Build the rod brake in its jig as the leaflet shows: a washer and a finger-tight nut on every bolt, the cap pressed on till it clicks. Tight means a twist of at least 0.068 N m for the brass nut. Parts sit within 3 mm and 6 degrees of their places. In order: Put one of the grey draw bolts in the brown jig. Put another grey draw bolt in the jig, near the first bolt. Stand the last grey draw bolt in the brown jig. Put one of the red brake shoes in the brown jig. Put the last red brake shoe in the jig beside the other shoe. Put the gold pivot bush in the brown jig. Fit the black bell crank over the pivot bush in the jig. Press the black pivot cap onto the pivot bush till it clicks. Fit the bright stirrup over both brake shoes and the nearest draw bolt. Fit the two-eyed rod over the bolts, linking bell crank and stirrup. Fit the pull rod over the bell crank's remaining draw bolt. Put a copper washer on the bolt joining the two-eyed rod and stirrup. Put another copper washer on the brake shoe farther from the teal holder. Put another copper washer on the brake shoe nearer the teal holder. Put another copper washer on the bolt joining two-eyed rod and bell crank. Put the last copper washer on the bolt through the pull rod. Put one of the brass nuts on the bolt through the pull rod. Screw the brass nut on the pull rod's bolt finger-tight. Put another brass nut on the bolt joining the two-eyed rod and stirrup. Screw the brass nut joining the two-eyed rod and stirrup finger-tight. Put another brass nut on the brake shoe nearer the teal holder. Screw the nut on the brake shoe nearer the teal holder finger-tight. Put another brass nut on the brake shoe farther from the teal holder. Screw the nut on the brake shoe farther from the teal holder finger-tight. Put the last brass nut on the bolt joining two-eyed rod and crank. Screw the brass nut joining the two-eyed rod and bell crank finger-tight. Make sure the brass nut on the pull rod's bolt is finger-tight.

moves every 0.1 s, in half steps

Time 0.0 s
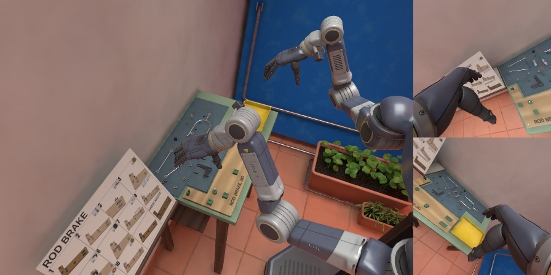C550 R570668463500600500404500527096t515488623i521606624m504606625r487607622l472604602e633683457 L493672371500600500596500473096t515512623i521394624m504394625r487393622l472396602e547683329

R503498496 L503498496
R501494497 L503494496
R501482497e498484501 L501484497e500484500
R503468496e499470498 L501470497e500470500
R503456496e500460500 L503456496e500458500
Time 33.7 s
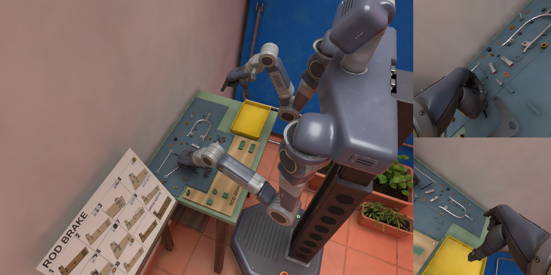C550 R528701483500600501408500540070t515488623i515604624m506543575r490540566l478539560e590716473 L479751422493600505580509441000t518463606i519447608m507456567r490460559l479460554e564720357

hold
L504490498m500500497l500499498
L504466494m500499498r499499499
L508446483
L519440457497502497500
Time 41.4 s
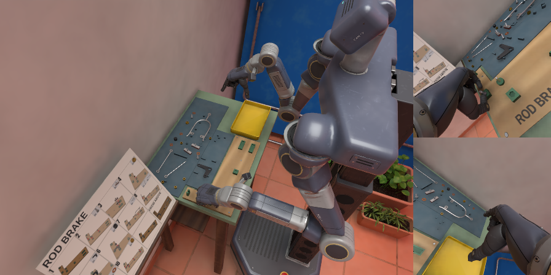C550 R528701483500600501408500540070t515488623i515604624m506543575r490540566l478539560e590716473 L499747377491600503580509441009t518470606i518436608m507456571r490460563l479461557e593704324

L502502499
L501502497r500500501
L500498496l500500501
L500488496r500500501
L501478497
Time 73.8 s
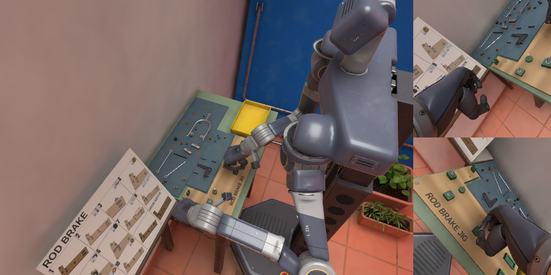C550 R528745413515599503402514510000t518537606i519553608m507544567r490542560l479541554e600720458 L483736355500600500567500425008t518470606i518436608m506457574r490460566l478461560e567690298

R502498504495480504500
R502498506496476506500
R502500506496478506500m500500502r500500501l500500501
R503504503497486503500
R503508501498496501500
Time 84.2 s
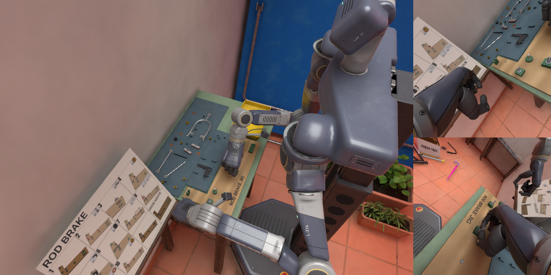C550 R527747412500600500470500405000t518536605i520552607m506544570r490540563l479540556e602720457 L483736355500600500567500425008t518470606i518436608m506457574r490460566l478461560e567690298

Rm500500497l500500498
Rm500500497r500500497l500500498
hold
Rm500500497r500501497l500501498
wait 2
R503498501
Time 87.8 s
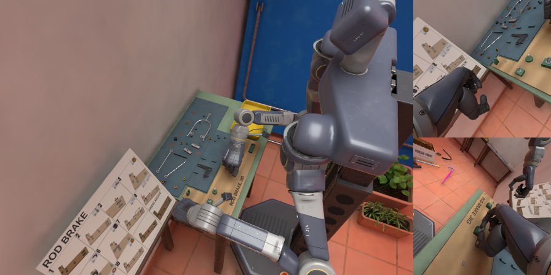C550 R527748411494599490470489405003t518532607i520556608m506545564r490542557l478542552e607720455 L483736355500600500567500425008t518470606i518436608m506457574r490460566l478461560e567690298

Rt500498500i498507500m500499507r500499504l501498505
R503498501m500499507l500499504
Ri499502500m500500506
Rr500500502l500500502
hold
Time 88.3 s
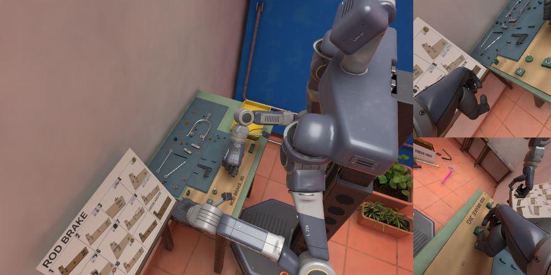C550 R527748411494599490470489405009t518530607i518564608m506544573r490541562l478540557e607720455 L483736355500600500567500425008t518470606i518436608m506457574r490460566l478461560e567690298

Rm500500501r500500502
R501498502r500500502l500500501
R499496503r500500502l500500501
R499486503r500500502
R499474503
R498468501l501499501
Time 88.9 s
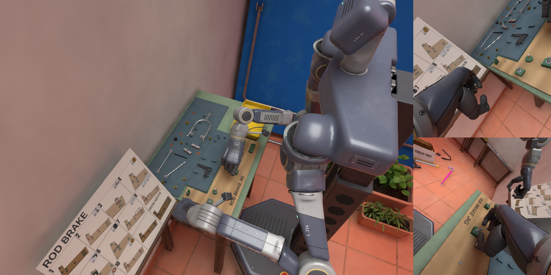C550 R526746412494599490470489405009t518530607i518564608m506543574r490541565l478540558e605720455 L483736355500600500567500425008t518470606i518436608m506457574r490460566l478461560e567690298

R500468500
R501478502
hold
hold
hold
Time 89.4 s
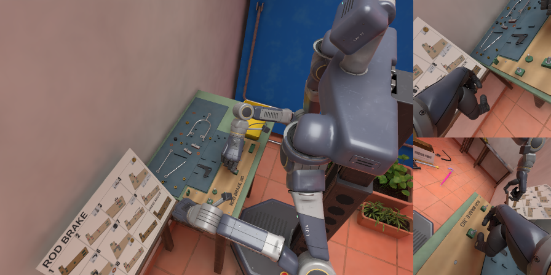C550 R526740412494599490470489405009t518530607i518564608m506543574r490541566l479539559e603720456 L483736355500600500567500425008t518470606i518436608m506457574r490460566l478461560e567690298

R488500514500498500500
R469500529
R443498551499498498500
R423500568501498497500
R412500579502496499500
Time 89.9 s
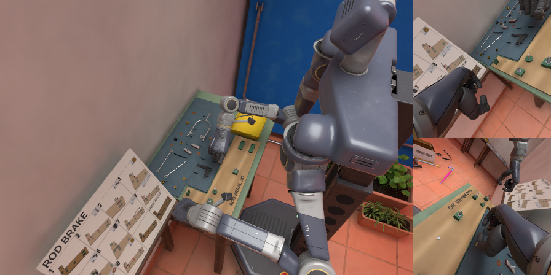C550 R514741422496599491471490405009t518530607i518564608m506543574r490541566l479539559e591719460 L483736355500600500567500425008t518470606i518436608m506457574r490460566l478461560e567690298

R408498581502496499500
R408498581499496498500
R411498577
R426502567502498499500
R444508552
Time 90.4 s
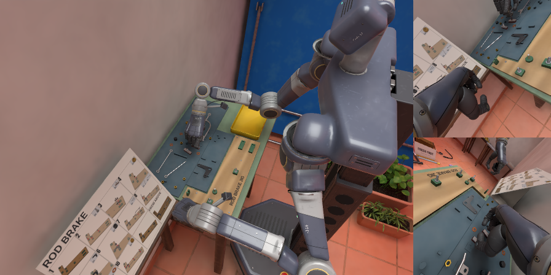C550 R488741444498600491475491404009t518530607i518564608m506543574r490541566l479539559e567709471 L483736355500600500567500425008t518470606i518436608m506457574r490460566l478461560e567690298

R466516532
R483518516
R496510506
R502502504
hold
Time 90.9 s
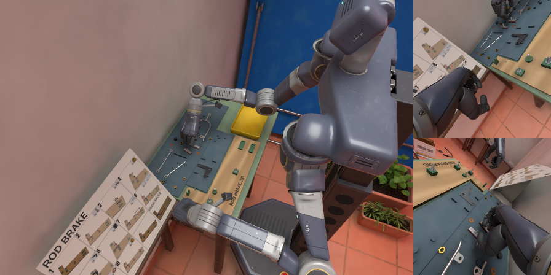C550 R484744448498600491475491404009t518530607i518564608m506543574r490541566l479539559e563706472 L483736355500600500567500425008t518470606i518436608m506457574r490460566l478461560e567690298

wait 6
R502498499
hold
hold
hold
R504514500
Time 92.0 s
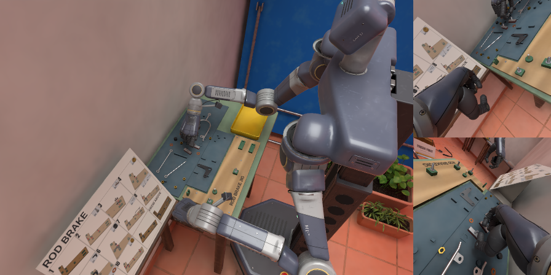C550 R484744447498600492475491404009t518530607i518564608m506543574r490541566l479539559e563706472 L483736355500600500567500425008t518470606i518436608m506457574r490460566l478461560e567690298

R506528498
R506528498
R503520501
R503510501
R503502501
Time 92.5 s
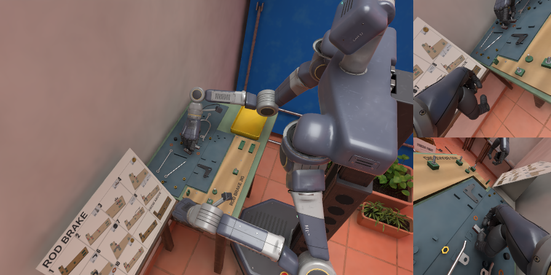C550 R484750447498600492475491404009t518530607i518564608m506543574r490541566l479539559e564706472 L483736355500600500567500425008t518470606i518436608m506457574r490460566l478461560e567690298

hold
Rt500505500i500495500
hold
Ri501495500
Rt500502500i501495500
Ri501495500
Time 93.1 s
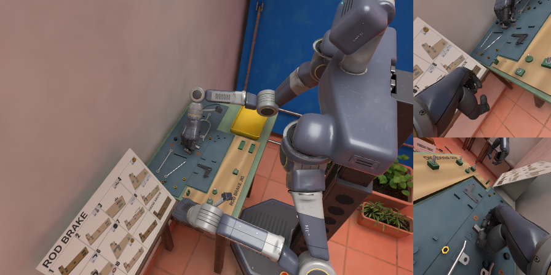C550 R484750447498600492475491404001t518535607i519558608m507543574r490541566l479539559e564706472 L483736355500600500567500425008t518470606i518436608m506457574r490460566l478461560e567690298

Rt500502500i500495500
Rt500502500i500495500
Rt500499500i500498500
Rt500501498i500498498
Rt501504497i501496497m500500497r500500497l500500498
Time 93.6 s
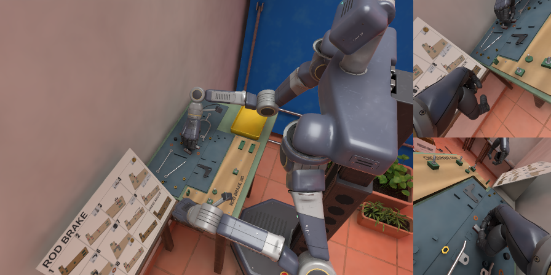C550 R484750447498600492475491404000t517535607i519553608m507543574r490541566l479539559e564706472 L483736355500600500567500425008t518470606i518436608m506457574r490460566l478461560e567690298

Rt501506496i501495496
Rm500500497r500500497l501500497
Rt501506498i501495498m500500497r500500497
Rm500500497l501501498
Rm500500497r500500497l500500498
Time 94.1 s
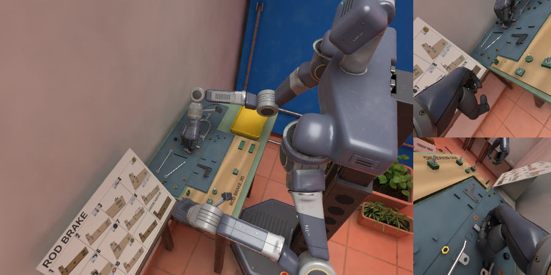C550 R484750447498600492475491404000t518536606i519552608m507544569r490541561l479540556e564706472 L483736355500600500567500425008t518470606i518436608m506457574r490460566l478461560e567690298

Rm500500497r500500497l500500498
hold
R504486500i501495497m500500497r500501497l500501498
R507464501
R520446500500506500500
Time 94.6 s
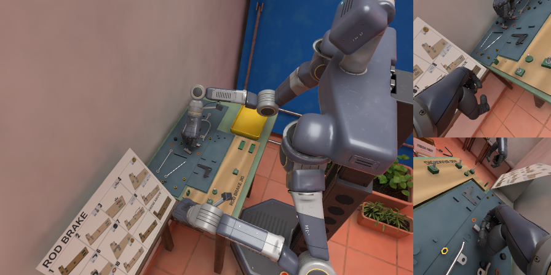C550 R485745447498600492474491404000t518537606i520552608m507544565r490541557l479540553e564707472 L483736355500600500567500425008t518470606i518436608m506457574r490460566l478461560e567690298

R537436499502518499500m500501498r499501499l500501498
R560450498504534498500
R584478497506552498500
R596496496507564495500r500501499
R599498497507568495500
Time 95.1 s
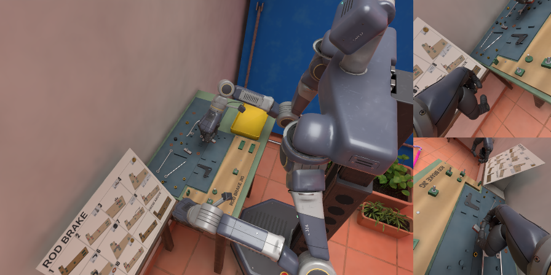C550 R505737446497600497435496424000t518537606i520552608m507545563r490542556l478541551e586717464 L484736355500600500567500425008t518470606i518436608m506457574r490460566l478461560e567690298

R597498497507568495500
R597500498508566492500
R596500496507566491500
R596500496505568491500
R595500498503566492500e616464441
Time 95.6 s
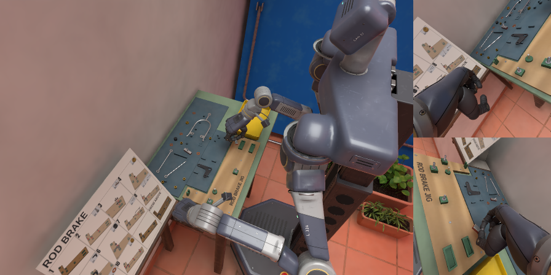C550 R529737446503600502404504473000t518537606i520552608m507545563r490543556l478541551e620717447 L483736355500600500567500425008t518470606i518436608m506457574r490460566l478461560e567690298

R595500498502564490500
R580510498501554493500
R558530499502534495500
R537542499500518496500
R518538501
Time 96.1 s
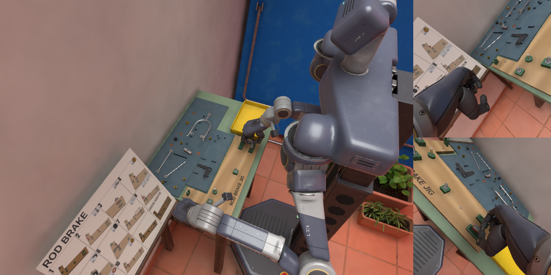C550 R548743445510600499402510515000t518537606i520552608m507545563r490543556l478541551e644705435 L484736355500600500567500425008t518470606i518436608m506457574r490460566l478461560e567690298

R507526501
R504512500
hold
hold
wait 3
R499500503
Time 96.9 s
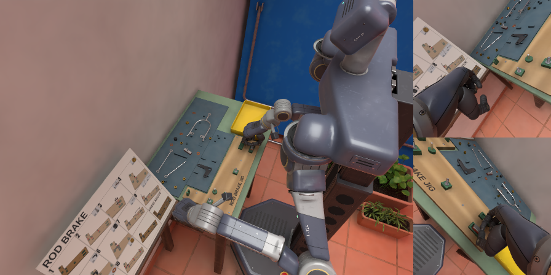C550 R548745445510600500402510515000t518537606i520552608m507545563r490543556l478541551e645703435 L484736355500600500567500425008t518470606i518436608m506457574r490460566l478461560e567690298

hold
hold
hold
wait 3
R502500499504510500500
R502502499509518501500
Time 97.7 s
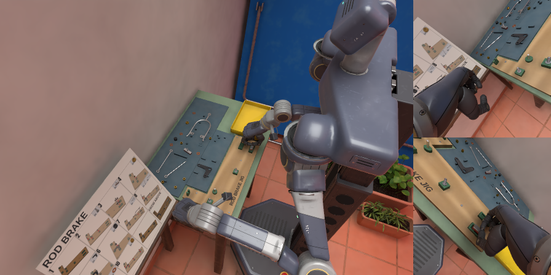C550 R548745446510600501402510518000t518537606i520552608m507545563r490543556l478541551e645703434 L484736355500600500567500425008t518470606i518436608m506457574r490460566l478461560e567690298

R502504499506514499500
R503506501
R503506501502500499500
R501504502
R497502499
